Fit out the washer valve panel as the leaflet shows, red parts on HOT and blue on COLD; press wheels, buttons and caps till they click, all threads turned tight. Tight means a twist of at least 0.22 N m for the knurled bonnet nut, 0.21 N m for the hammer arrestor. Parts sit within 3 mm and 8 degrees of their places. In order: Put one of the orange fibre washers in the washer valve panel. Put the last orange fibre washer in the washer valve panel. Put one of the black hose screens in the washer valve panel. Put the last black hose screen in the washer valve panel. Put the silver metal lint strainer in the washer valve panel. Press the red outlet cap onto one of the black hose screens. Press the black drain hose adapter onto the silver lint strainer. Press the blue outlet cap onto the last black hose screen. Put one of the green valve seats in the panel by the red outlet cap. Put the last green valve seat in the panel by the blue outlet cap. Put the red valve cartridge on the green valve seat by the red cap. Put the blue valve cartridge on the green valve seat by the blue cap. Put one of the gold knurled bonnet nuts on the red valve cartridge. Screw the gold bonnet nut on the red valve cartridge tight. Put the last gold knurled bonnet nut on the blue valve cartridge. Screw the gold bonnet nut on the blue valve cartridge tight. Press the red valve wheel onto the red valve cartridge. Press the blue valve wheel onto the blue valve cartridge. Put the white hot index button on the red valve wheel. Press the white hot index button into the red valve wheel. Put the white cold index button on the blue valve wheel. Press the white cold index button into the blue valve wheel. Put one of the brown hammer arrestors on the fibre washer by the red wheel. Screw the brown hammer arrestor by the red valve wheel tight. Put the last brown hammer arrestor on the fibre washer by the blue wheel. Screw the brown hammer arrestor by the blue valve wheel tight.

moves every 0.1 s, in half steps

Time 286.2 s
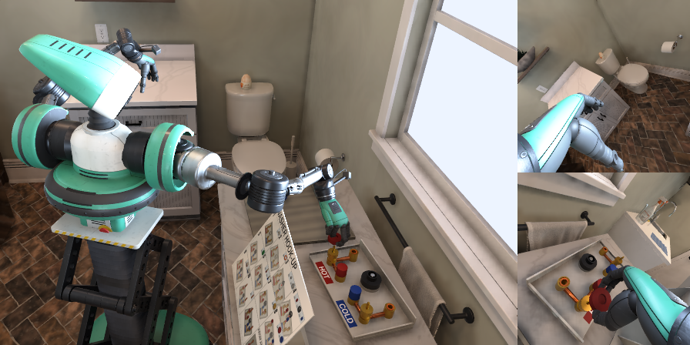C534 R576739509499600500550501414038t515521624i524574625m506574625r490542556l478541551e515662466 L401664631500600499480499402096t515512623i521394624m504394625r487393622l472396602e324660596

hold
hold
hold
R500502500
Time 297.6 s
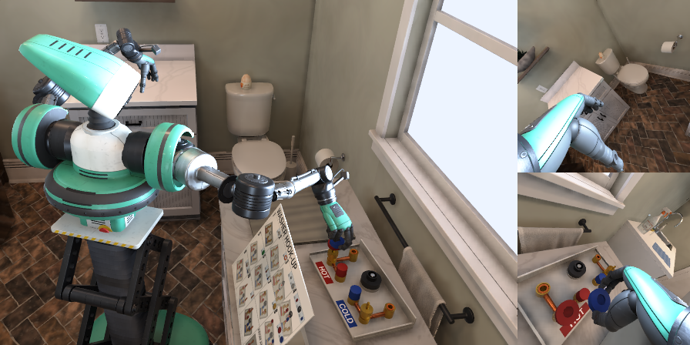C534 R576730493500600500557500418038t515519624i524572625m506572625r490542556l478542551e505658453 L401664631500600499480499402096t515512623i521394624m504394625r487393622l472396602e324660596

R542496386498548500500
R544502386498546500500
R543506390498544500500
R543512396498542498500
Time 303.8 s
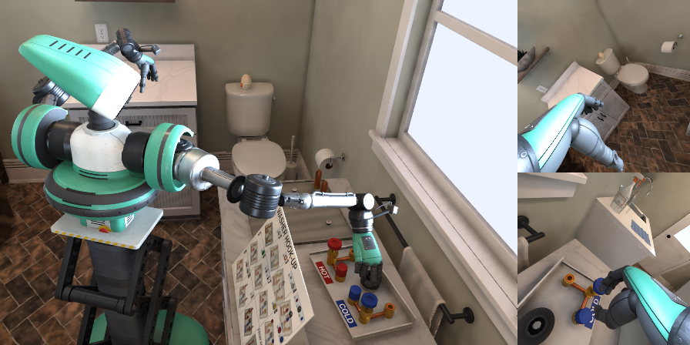C534 R592734468500600499526499404023t516531622i523568624m506570624r490540564l479539558e511661459 L401664631500600499480499402096t515512623i521394624m504394625r487393622l472396602e324660596

R486500619500454500500i501502501m500501502
R486506619502452500500t500508498i500496499m500496499r500500501l500500501e508502510
R484510617502452500500t500498500i501499500m500499500r500500501l500500501e511510515
R484512617502452500500t501509498i500495500m500495499r500500499l501500499
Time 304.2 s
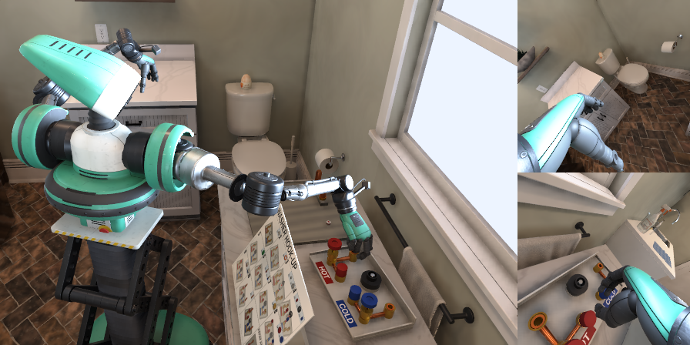C534 R589735494500600499558499419019t515533622i523566624m506567624r490540565l478539559e512661461 L401664631500600499480499402096t515512623i521394624m504394625r487393622l472396602e324660596

R484514617500452502500t500493502i501502501m500502501r500500501l500500501
R484518619500450502500
R484520617502450500500l500500501
R484524615502452500500
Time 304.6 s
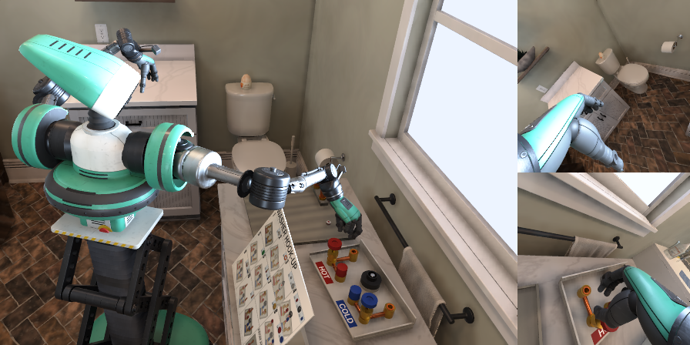C534 R586739520500600499584500446027t515527624i524568625m506568625r490540566l478539560e517662469 L401664631500600499480499402096t515512623i521394624m504394625r487393622l472396602e324660596

R484530613502454500500
R487536611502456500500t500499500
R489542608500458500500
R489548602500462500500
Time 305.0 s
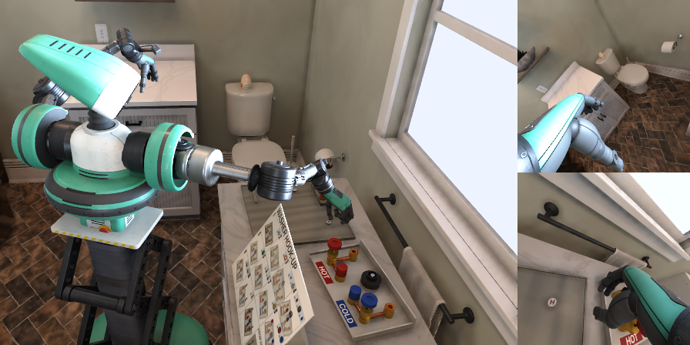C534 R583747545500600499597500477028t515526624i524568625m506569625r490540566l479539560e522664481 L401664631500600499480499402096t515512623i521394624m504394625r487393622l472396602e324660596

R490552586502470498500
R493548566502478498500
R496540542
R499532524
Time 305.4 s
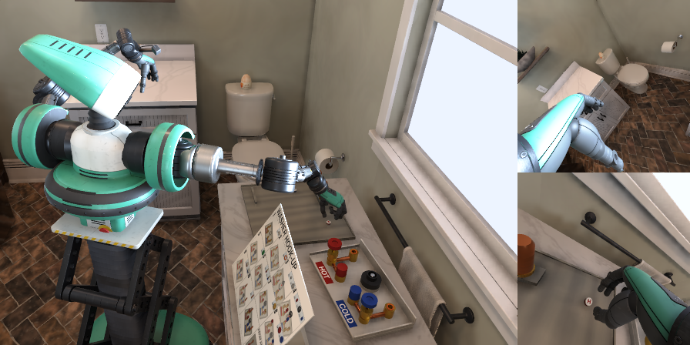C534 R581757560500600499600500494028t515526624i524568625m506569625r490540566l479539560e524668493 L401664631500600499480499402096t515512623i521394624m504394625r487393622l472396602e324660596

R500518510
R500506500500500500500
hold
hold
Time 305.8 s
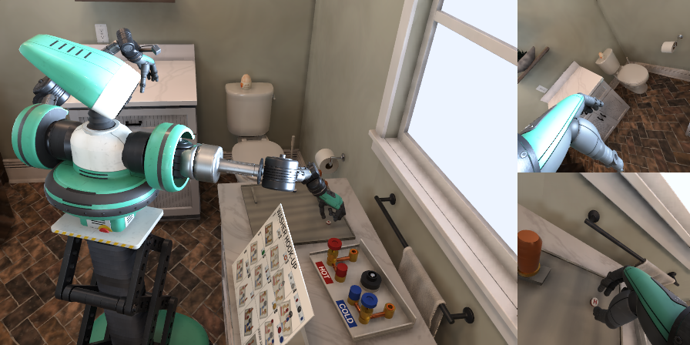C534 R581760561500600500600500494028t515526624i524568625m506569625r490540566l479539560e524669495 L401664631500600499480499402096t515512623i521394624m504394625r487393622l472396602e324660596

R500512500
R500526500t500502500i500498500m500498500
R500528500t500503500i499499500m500499500
R500522500t500507498i499497499m500497499r500500498l500500498
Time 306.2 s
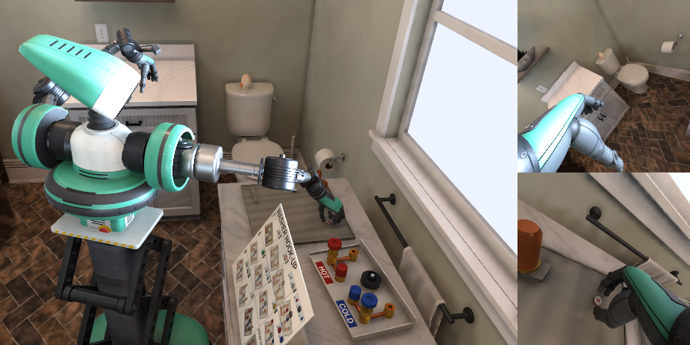C534 R581764561500600500600500494026t515527624i524567625m506568625r490540566l479539560e524670498 L401664631500600499480499402096t515512623i521394624m504394625r487393622l472396602e324660596

R500512500t500501500i500501500m501500500r499500500l501500500
Rt500503499i500498500m500498500r500500499l500500499
R500500498t500506499i500497500m500497500r500501498l500500498
Rt500499501i500500501m500499501r500500501l500500501
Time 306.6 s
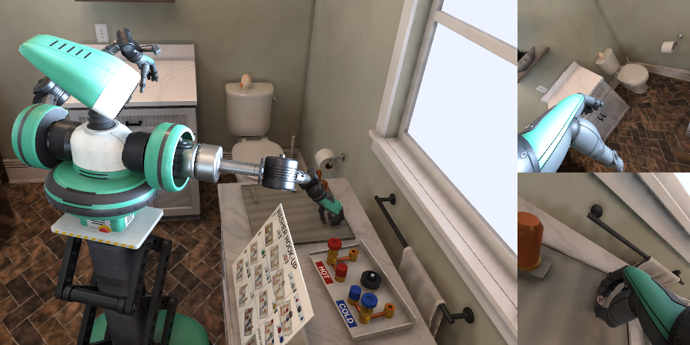C534 R581766561500600500600500494019t515531623i524565625m506566625r490540565l478539558e524671498 L401664631500600499480499402096t515512623i521394624m504394625r487393622l472396602e324660596

Rt500501501i500497500m500496500r500500501
Rt500500501i500496500m500496500
Rt500503500i500495500m500495500
Rt500504500i500496500m500496500
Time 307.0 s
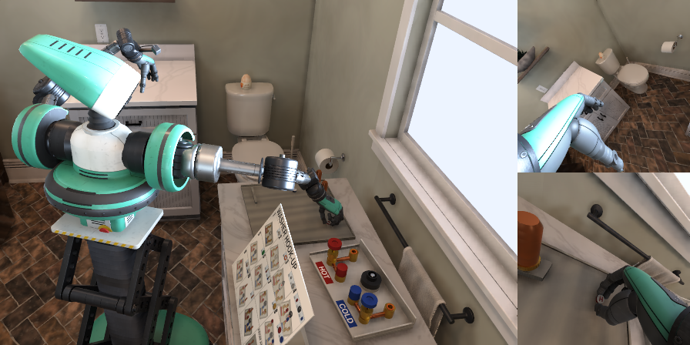C534 R581766561500600500600500494014t515532624i524562625m506561625r490540566l479539560e524671498 L401664631500600499480499402096t515512623i521394624m504394625r487393622l472396602e324660596

Rt500504500i500495500m500496500
Rt500499500i500501500m500498500
Rt500504499i500498499m500499499l500500499
Rt501509497i499496498m500497498r500500497l500500497
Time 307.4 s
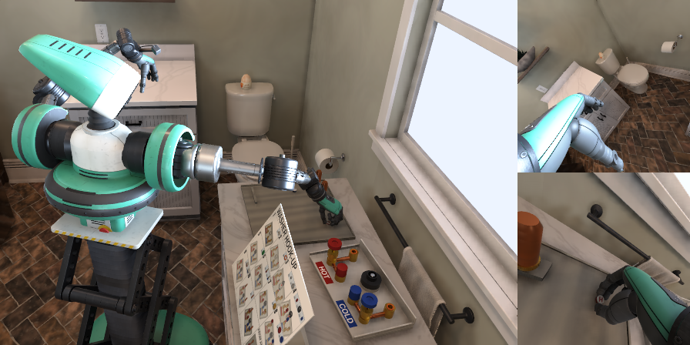C534 R581766561500600500600500494012t515533625i524560625m506559625r490540566l478539560e524671498 L401664631500600499480499402096t515512623i521394624m504394625r487393622l472396602e324660596

Rt501511497l501500497
Rr500500497
Ri499495498m500496498r500500497l501501497
Rm500495498
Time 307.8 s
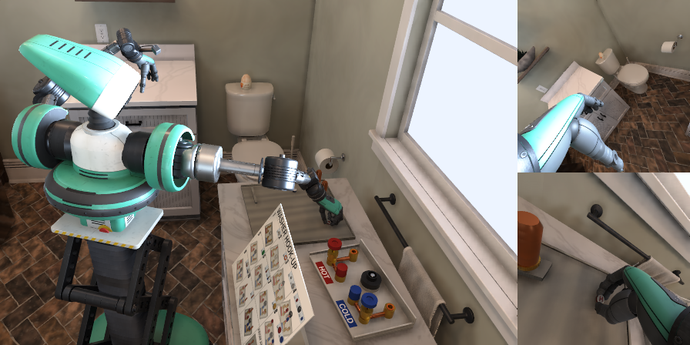C534 R581766561500600500600500494011t515534624i524560625m506559625r490540562l479540556e524671498 L401664631500600499480499402096t515512623i521394624m504394625r487393622l472396602e324660596

Rr500500497
Rt501510497i499495499r500500497l500500498
R500496498l500500498
R499478488500506500500i499494499r500501497l500501498
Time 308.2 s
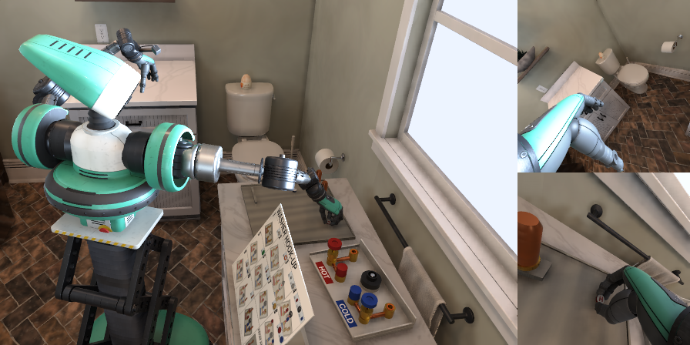C534 R581765561500600500600500494010t515534624i524560625m507559625r490540559l479540553e524671498 L401664631500600499480499402096t515512623i521394624m504394625r487393622l472396602e324660596

R497458472500514500500l500501498
R496436452500528500500
R495422436500544500500
R494420424500554500500r499501499l500501499
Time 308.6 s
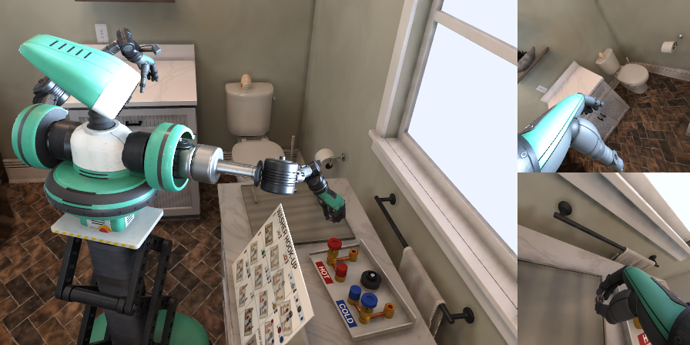C534 R581751549501600500595500469010t515534624i524560626m507559625r490541557l478541552e523666489 L401664631500600499480499402096t515512623i521394624m504394625r487393622l472396602e324660596

R494422418500558500500e489488443
R492426410500562500500e487496445
R491434405500562502500r500502499
R491448399498560502500
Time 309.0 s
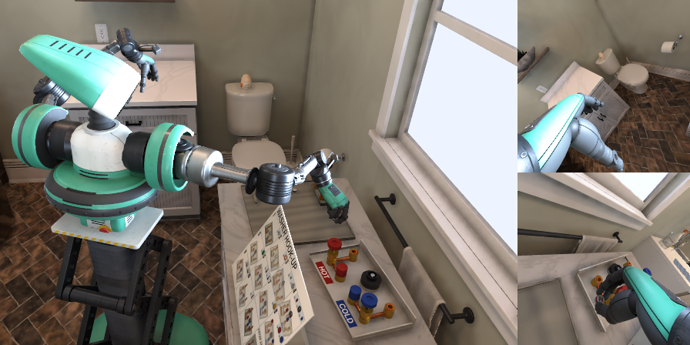C534 R579736529501600501572500430010t515534624i524560626m507559625r490543556l478542551e520664476 L401664631500600499480499402096t515512623i521394624m504394625r487393622l472396602e324660596

R489464395498556502500
R491484405500548502500
R492506422498538502500
R494520450498524500500
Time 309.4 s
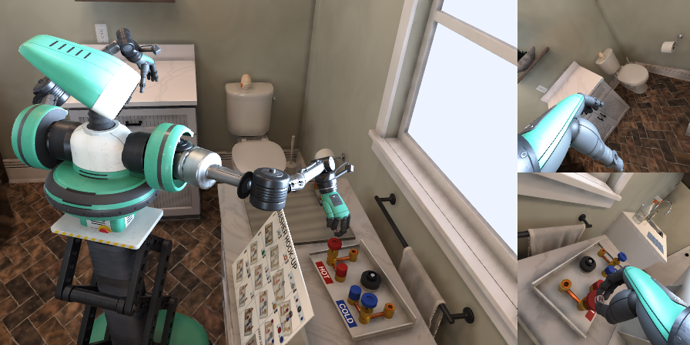C534 R577734511500600500545500411010t515534624i524560626m507559625r490543556l478542551e516662468 L401664631500600499480499402096t515512623i521394624m504394625r487393622l472396602e324660596

R497526476498512500500
R498518492
hold
R500500500
hold
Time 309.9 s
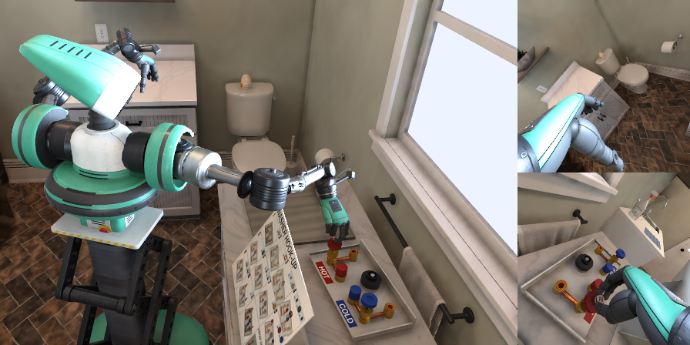C534 R576737509500600500543500410010t515534624i524560626m507559625r490543556l478542551e516662468 L401664631500600499480499402096t515512623i521394624m504394625r487393622l472396602e324660596

hold
R500502500
R500506498
R500508498
R500510500
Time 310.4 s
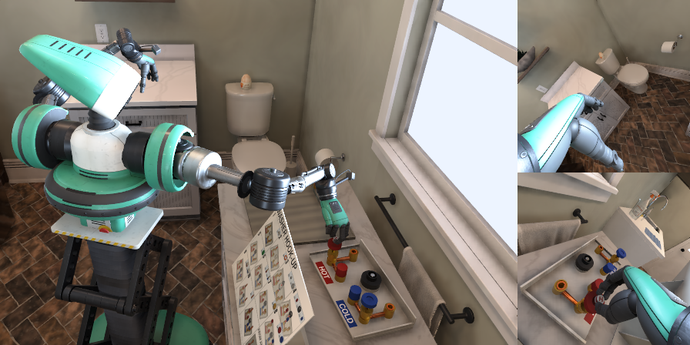C534 R577738509500600500543500410010t515534624i524560626m507559625r490543556l478542551e516662468 L401664631500600499480499402096t515512623i521394624m504394625r487393622l472396602e324660596

R500510500
R500510500t501507498i499496499m500497499
Rt500502500i500499500m500499500e498510496
Rt500499500i500501500m500501500
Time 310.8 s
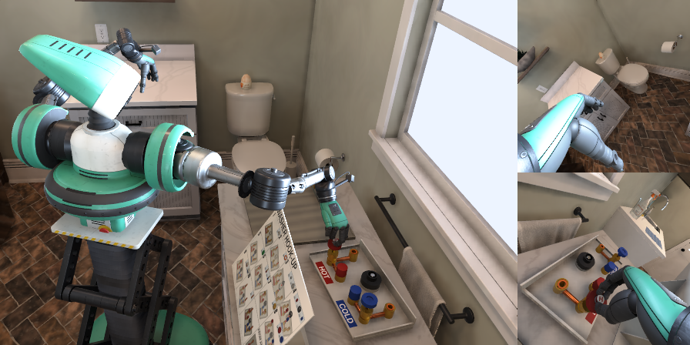C534 R577740509500600499543499410011t515534624i524560626m507559625r490543556l478542551e517663468 L401664631500600499480499402096t515512623i521394624m504394625r487393622l472396602e324660596

Rt500499500i500501500m500501500
Rt500498500i500502500m500502500
Rt500498500i500503500m500503500
Rt500495500i500505500m500505500r500499502l500499501
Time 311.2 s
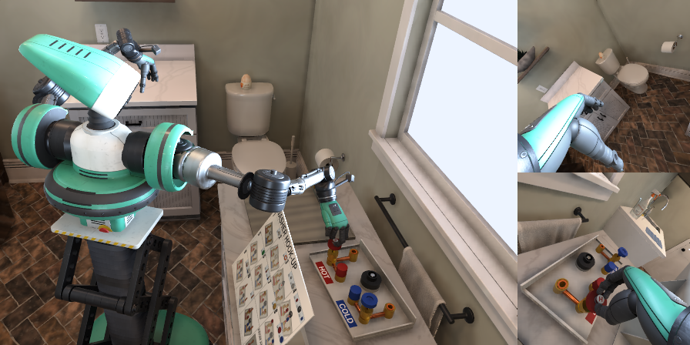C534 R577740509500600500543500410016t515532625i524563626m507562625r490543556l478542551e516664468 L401664631500600499480499402096t515512623i521394624m504394625r487393622l472396602e324660596

Rt500496500r500498504l500498504
Rr500496505l501497504
Rr500498506l501499505
Rr500500504
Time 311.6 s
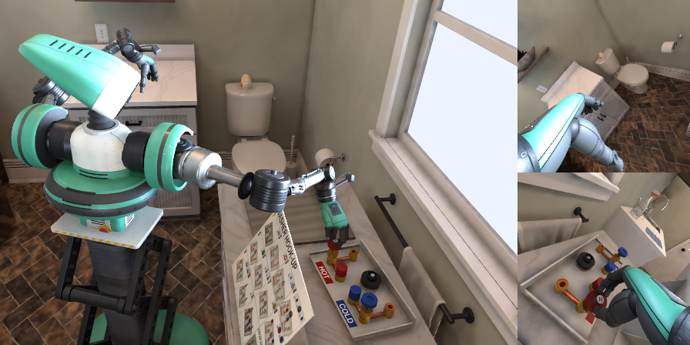C534 R577740509500600500543500410023t515528624i524567626m507566625r490540561l478539555e516664468 L401664631500600499480499402096t515512623i521394624m504394625r487393622l472396602e324660596

Rr500501503l500500503
Rr500500502
Rr500500502l500500502
Rr500500502
R500498500l501500501
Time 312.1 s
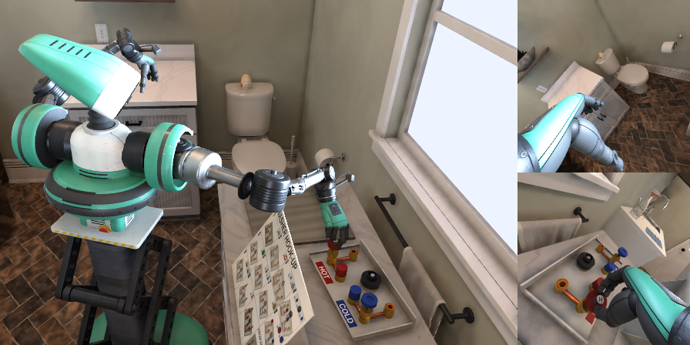C534 R577740509500600500543500410024t515528624i524567626m507566625r490540565l478540559e516664468 L401664631500600499480499402096t515512623i521394624m504394625r487393622l472396602e324660596

R500492500
R500486498
R500484494
R502486490
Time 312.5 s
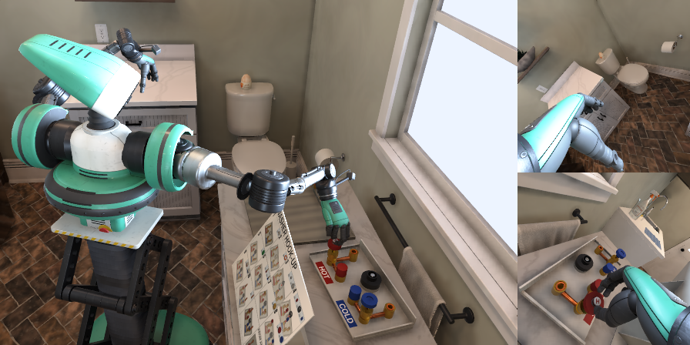C534 R577737508500600500543500410024t515528624i524567626m507566625r490541566l479539559e516664467 L401664631500600499480499402096t515512623i521394624m504394625r487393622l472396602e324660596

R507492482
R509498476
R507500478
R503502486
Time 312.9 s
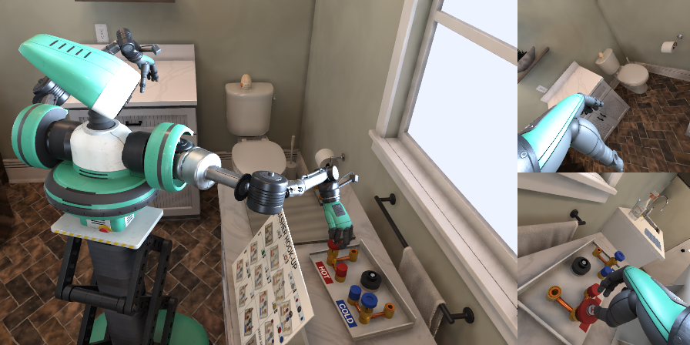C534 R578737503500600500543500410024t515528624i524567626m507566625r490541566l479539559e515663465 L401664631500600499480499402096t515512623i521394624m504394625r487393622l472396602e324660596

hold
hold
R500500500
R500502500
R500508500
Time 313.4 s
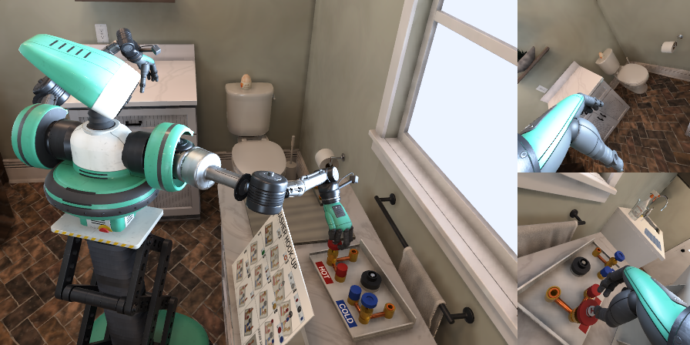C534 R578738503500600500543499410024t515528624i524567626m507566625r490541566l479539559e515663465 L401664631500600499480499402096t515512623i521394624m504394625r487393622l472396602e324660596

R500510500
R500510500
R500516500i500499499
R500520498
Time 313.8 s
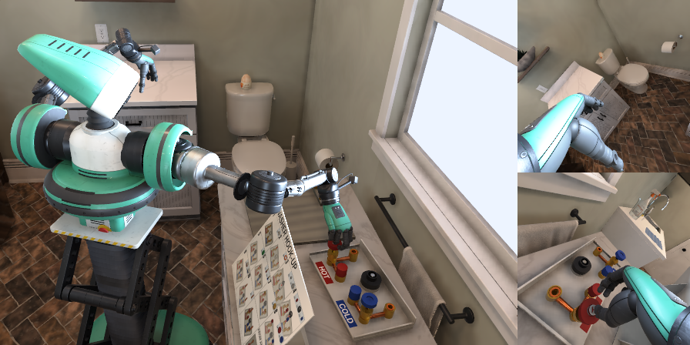C534 R578738504501600500543500410022t515529624i524566625m507566625r490541566l479539559e515663465 L400664631501600499480499402096t515512623i521394624m504394625r487393622l472396602e324660596

R502524498t501498501
R502528496t501497501
R502532496498500502500
R504504498498500502500t501496501
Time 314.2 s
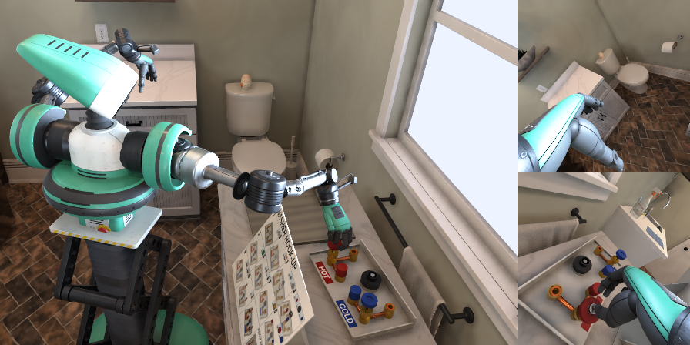C534 R578739503500600502543501410021t516530623i524566625m507566625r490541566l479539559e515663465 L399664631501600499480499402096t515512623i521394624m504394625r487393622l472396602e324660596

Rt501495502
hold
Rt501499500
hold
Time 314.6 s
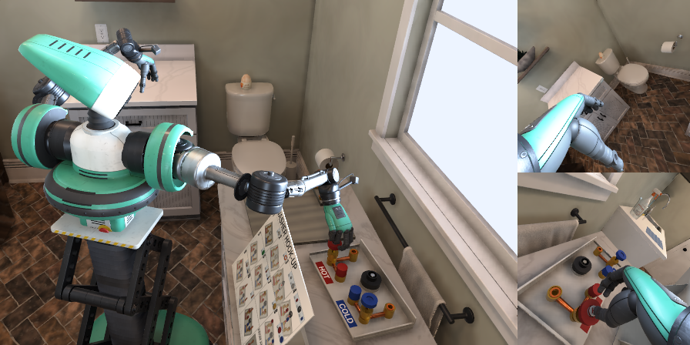C534 R578738503500600501543501410024t515527624i524566625m507566625r490541566l479539559e515663465 L400664631500600499480499402096t515512623i521394624m504394625r487393622l472396602e324660596

hold
R497488514498496500500t501497500i500503500m500503500
R490470534498490500500
R481468565498478500500t500498500
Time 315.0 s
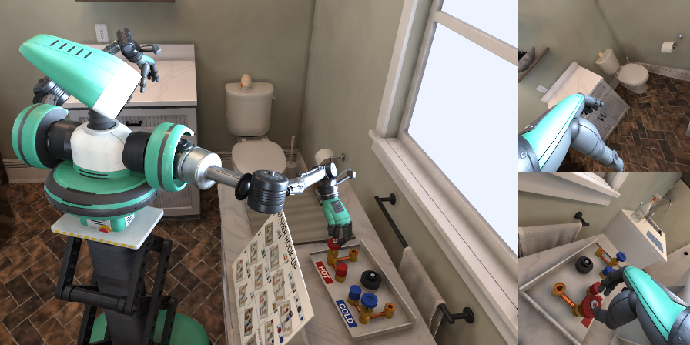C534 R577735508500600500548500412029t516525624i524568625m507568625r490541566l479539559e515662465 L401664631500600499480499402096t515512623i521394624m504394625r487393622l472396602e324660596

R474476591500464500500t499500500
R471490609500454500500
R470500613500450500500
R471508613500448500500
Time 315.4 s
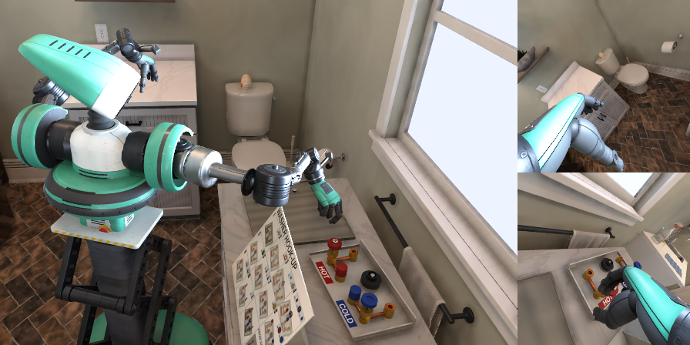C534 R571733532500600499575499434029t515525624i524569625m507569625r490541566l479539559e518662472 L401664631500600499480499402096t515512623i521394624m504394625r487393622l472396602e324660596

R470512613500446500500
R471516613500444500500
R471518611500444500500
R471520611502442498500
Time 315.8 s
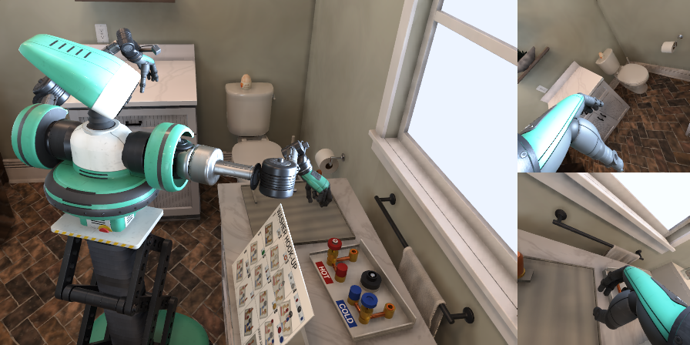C534 R564737557501600499596499471029t515525624i524569625m507569625r490541566l479539559e522664483 L401664631500600499480499402096t515512623i521394624m504394625r487393622l472396602e324660596

R471524611502442500500
R473526609502442500500
R473528609502444500500
R473532609500446500500
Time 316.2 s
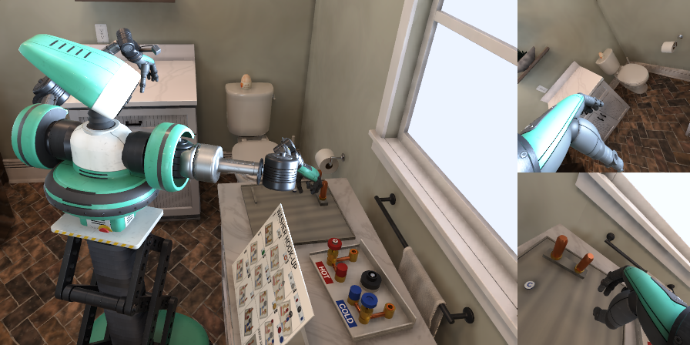C534 R558743581501600499599499514029t515525624i524569625m507569625r490541566l479539559e524667495 L401664631500600499480499402096t515512623i521394624m504394625r487393622l472396602e324660596

R475536607500446498500e503514570
R477542603502450498500
R479542599502454500500
R482548581502462500500
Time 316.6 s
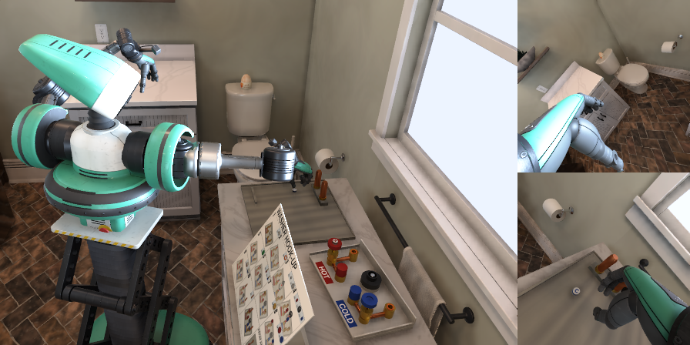C534 R553753604501600499587500549029t515525624i524569625m507569625r490541566l479539559e524671511 L401664631500600499480499402096t515512623i521394624m504394625r487393622l472396602e324660596

R487544563502470500500
R492538542502484500500
R497530524
R502518508
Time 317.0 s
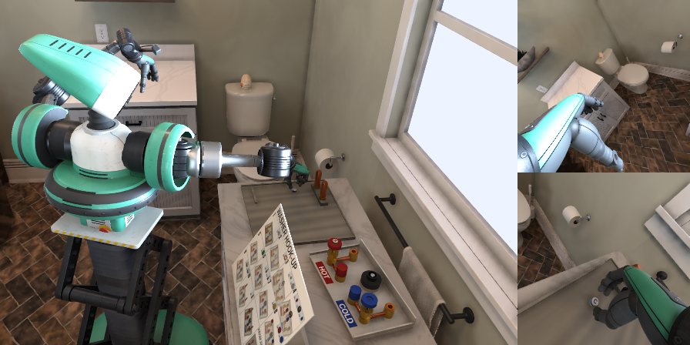C534 R551760612501600500582499558029t515525624i524569625m507569625r490541566l479539559e521675521 L401664631500600499480499402096t515512623i521394624m504394625r487393622l472396602e324660596

R502506500
hold
hold
R502510500
R502522500t500503500i500499500m500497500
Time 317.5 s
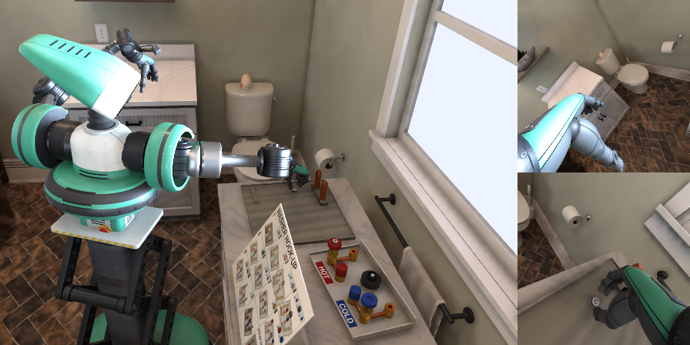C534 R551762612501600500582499557029t515525624i524569625m507569625r490541566l479539559e521676521 L401664631500600499480499402096t515512623i521394624m504394625r487393622l472396602e324660596

R500524500i500500501m500499500
R500520500t501507499i499498500m499497499r500500499l500500499
R500512498t500501500i500497500m500499500r500500501l500500501
Rt500503499i500498499m500497499r500499500l500499500
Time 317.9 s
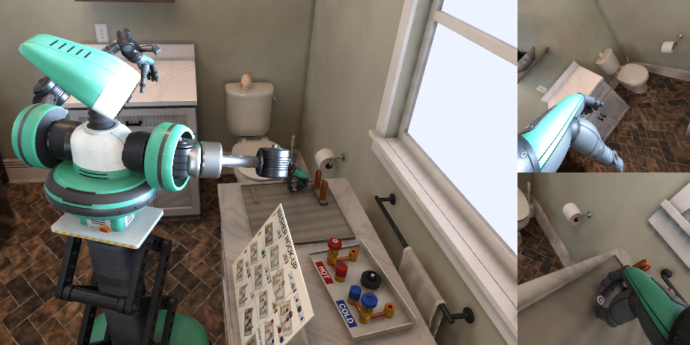C534 R551766612501600500582499557022t516530624i523567625m506566625r490540565l479539559e520677523 L401664631500600499480499402096t515512623i521394624m504394625r487393622l472396602e324660596

R500498500t499498500i500499500m500500501r500500501l500500501
Rt500502500i500499500m500499500r500500499
Rt500499501i500500501m500499501r500501500
Rt500503501i500496500m500495500r499500500
Rt500503500i500495500m500495500r500500501
